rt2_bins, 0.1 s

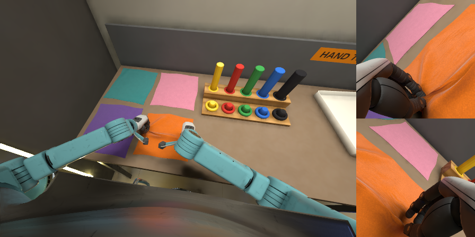R 376 14 845, 0 1 -100, 100 -5 0, 8, tips 14 36 124, 23 60 126, 3 59 125. L 400 216 816, 1 0 -100, -100 5 -1, 0, tips 18 -47 122, 23 -58 126, 5 -46 122. Base. Head 9 57. Camera 116 10 1413, 53 8 -84, 15 -99 0

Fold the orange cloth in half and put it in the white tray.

0 128 128 128 128 128 128 156 128 127 128 127 129 128 128 127 127 128 128 128 128 128 128 255 128 129 128 128 127 128 128 127 129 128 128 128 128 128
